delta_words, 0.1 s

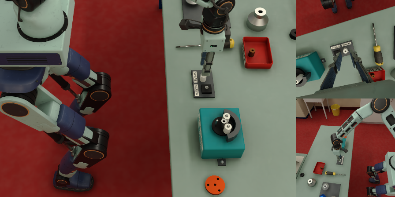R 187 1047 797, 0 100 0, -1 0 100, 32. Base. Camera 1891, 0 84 54, 100 -1 0

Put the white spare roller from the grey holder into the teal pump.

R left 2 down 11 near 1 tipleft 1
